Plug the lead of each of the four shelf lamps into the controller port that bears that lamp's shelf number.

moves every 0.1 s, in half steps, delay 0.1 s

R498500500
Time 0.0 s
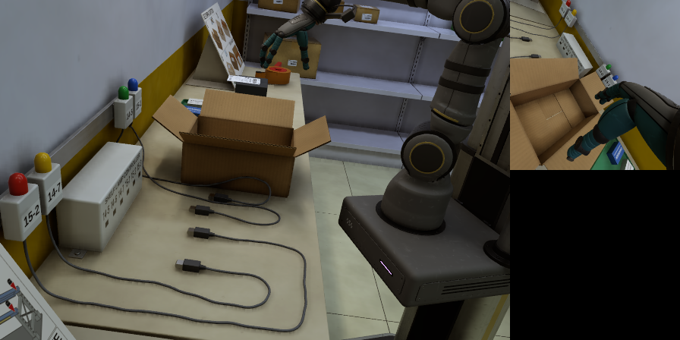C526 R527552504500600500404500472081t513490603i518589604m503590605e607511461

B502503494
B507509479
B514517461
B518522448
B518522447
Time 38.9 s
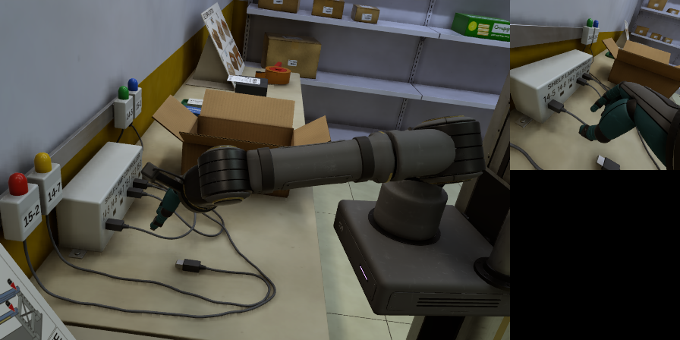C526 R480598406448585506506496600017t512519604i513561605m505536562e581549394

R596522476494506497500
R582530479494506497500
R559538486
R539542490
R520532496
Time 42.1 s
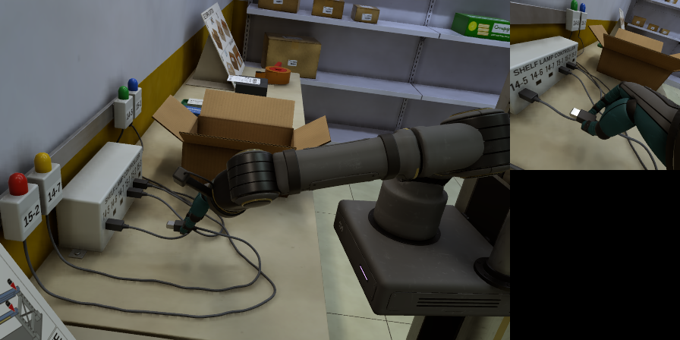C526 R484600414451587504509500600005t513526604i513549605m505537555e582545395

R428506582
R431516570e432510519
R437526553e438514519
R444528536
R452526523
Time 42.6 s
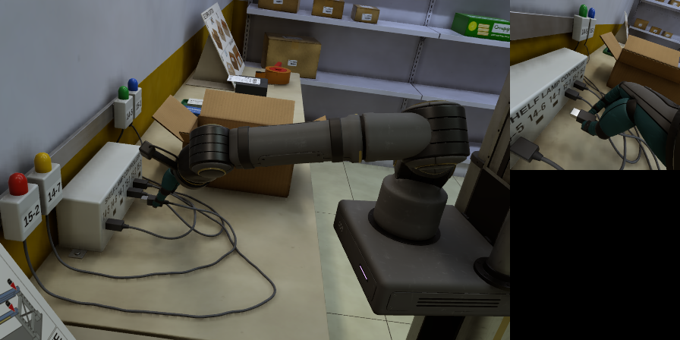C526 R469602429451587505509499600005t512526604i513549605m505537554e568548399

R461520512
R476512505
hold
hold
hold
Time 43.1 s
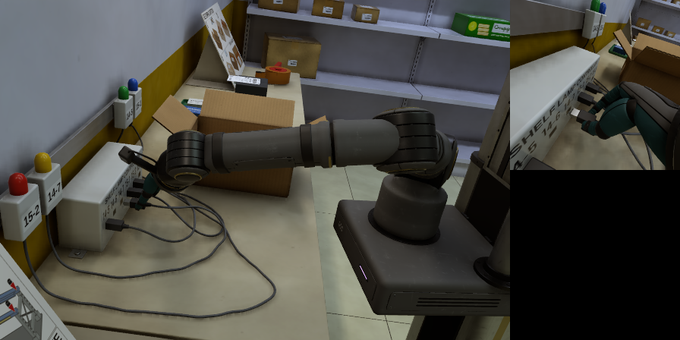C526 R463606431451587505509499600005t512526604i513549605m505537554e563551401

R498500502498502502500
R494500503496504502500
R492500503496504502500
R490500503
R488500503
R488500503t503514495m500501499
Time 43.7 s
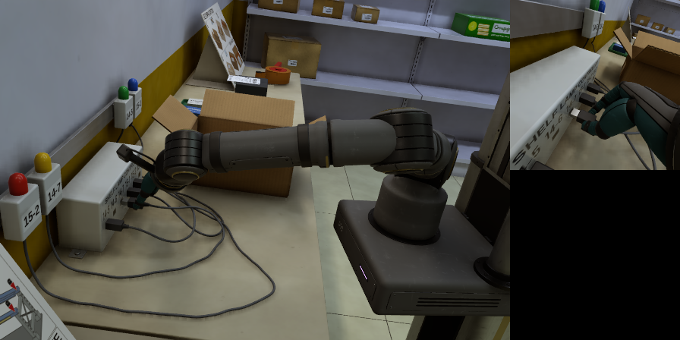C526 R462606431449586505510501599005t512526604i513549605m505537554e562552401

hold
R494498503498500500500
hold
hold
hold
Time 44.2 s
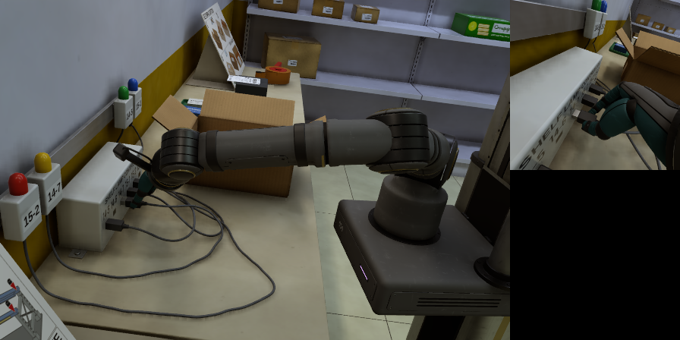C526 R461606431450586504511502599005t512526604i513549605m505538553e561552402

R498502500
Rt504517495i503483494
R496502498t505527488i505474487m500499501
R494500497500502500500t506532484i507469482m500499500
R490500497500504500500t506532484i507468481
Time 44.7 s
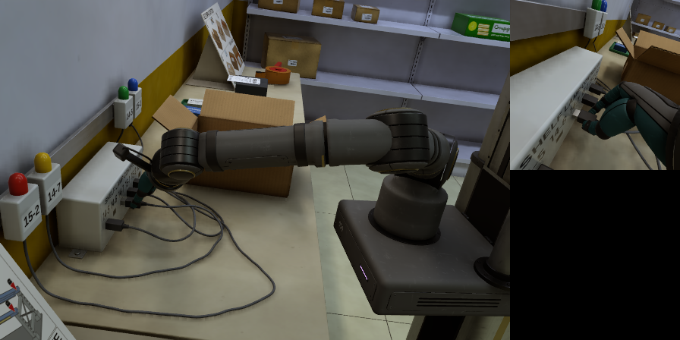C526 R461606431450586504511501599003t512528604i513549606m505537553e561552402

R485502496500506500500m500500499
R481502496500508500500
R479502494500508500500
R477502494500506500500
R475504495498506500500
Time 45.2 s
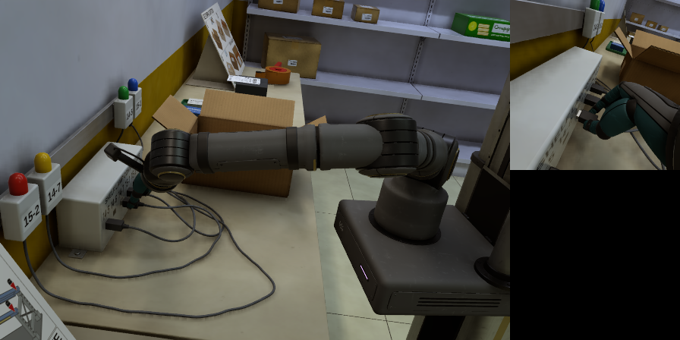C526 R459606431451587508517501599003t510529603i513550606m505537553e557555403

hold
Rt506530485i507466480
R487504495500498502500
hold
hold
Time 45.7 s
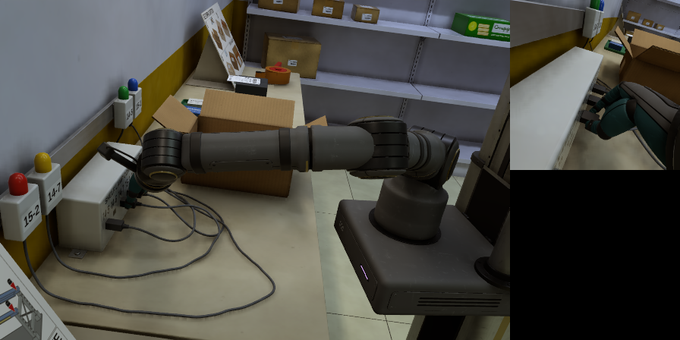C526 R457606431451586509519501598002t508530603i513551606m505537553e555557404

R498502500498490500500
R509502505498482500500
R509502507
R507502505500490500500
hold
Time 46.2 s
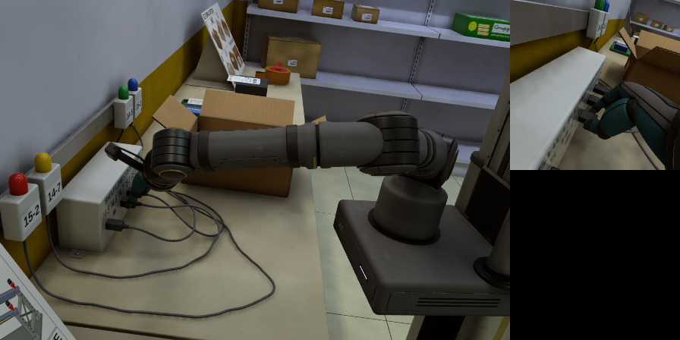C526 R458606431450586504511502599003t511529604i514550606m505537553e559553403

R502502502
hold
Rt504524490i505474487
R500502502t501509497i501490497
R498500502t500499500i500501500
R498500502500500500500t500499500
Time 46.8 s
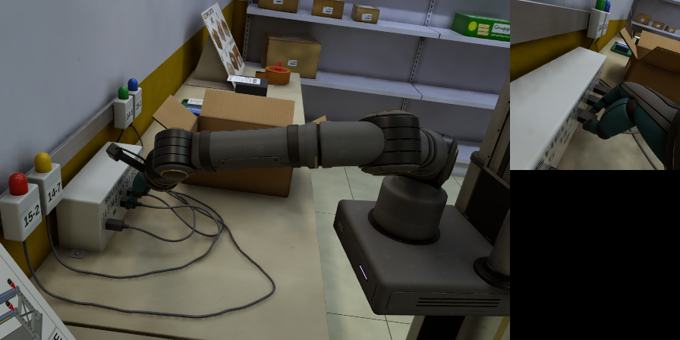C526 R458606431450586504511502599004t511527604i513551606m505537553e559553403

R500494502t500499500i500502500
R506478501t500499500i500502500
R516458500t500498500i500503500
R532436499t501492500i500508500m500500502
R546422499t502490500i500510499m500499506
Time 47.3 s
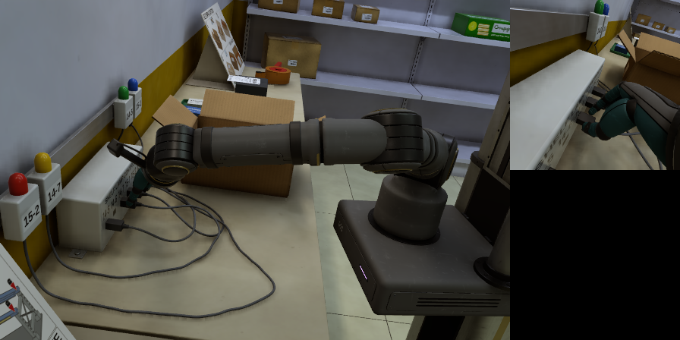C526 R461600431450586504511502599011t511523604i513556606m505537553e562550402

R558420498m500500506e560442498
R562428499t501496500m500500505e564444501
R562440499i499501500m500500504
R554454500m500500503
R536470500m500500502
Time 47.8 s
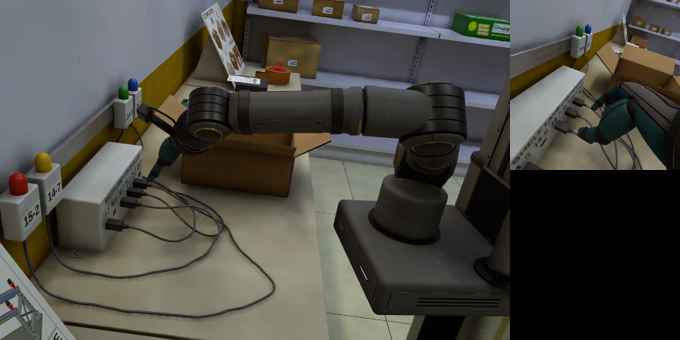C526 R472587430449586504510502599022t513515604i513564605m505537561e575539402

hold
Rm500500501
R500500500
hold
hold
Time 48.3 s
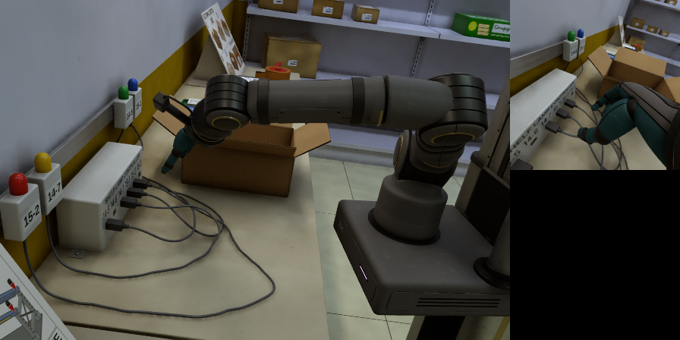C526 R476584430450586504511502599023t513515604i512563605m505537562e577538402

hold
hold
hold
hold
hold
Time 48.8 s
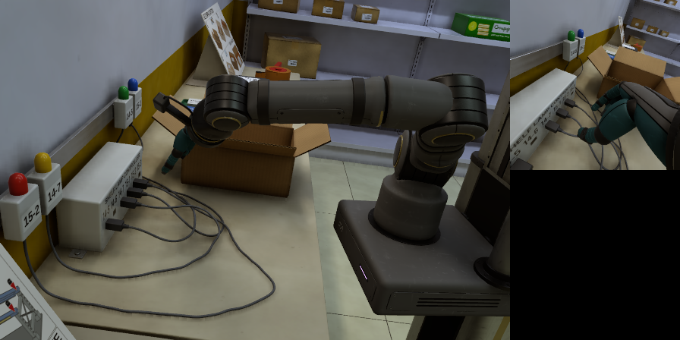C526 R476584430450586504511502599023t513515604i512563605m505537562e577538402

hold
hold
hold
hold
hold
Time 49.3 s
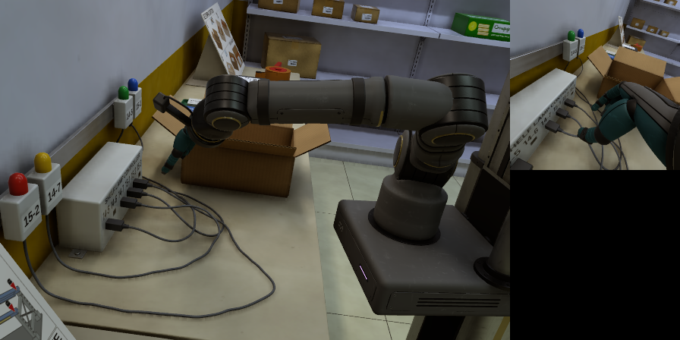C526 R476584430450586504511502599023t513515604i512563605m505537562e577538402

done
